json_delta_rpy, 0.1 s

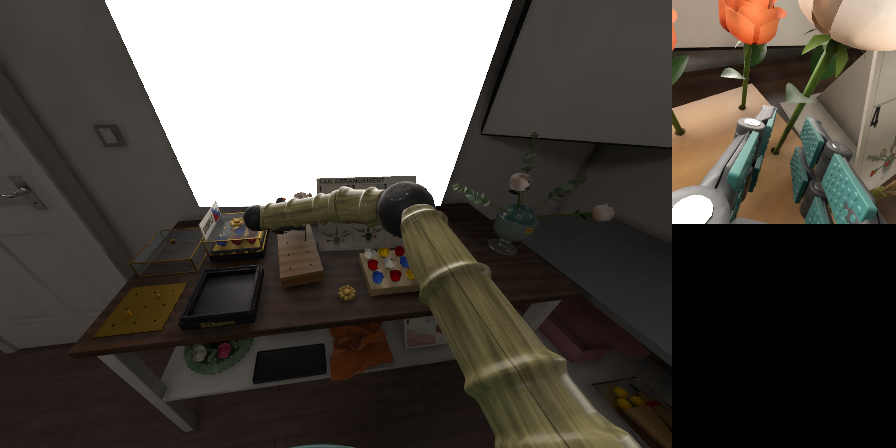R 889 289 881, 77 -33 -54, -41 -91 -3, 26. Base. Camera 138 14 1395, 82 13 -55, 16 -99 0

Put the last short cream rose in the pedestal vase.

{"arm": {"position": {"x": 5.0, "y": -2.2, "z": -3.2}}}
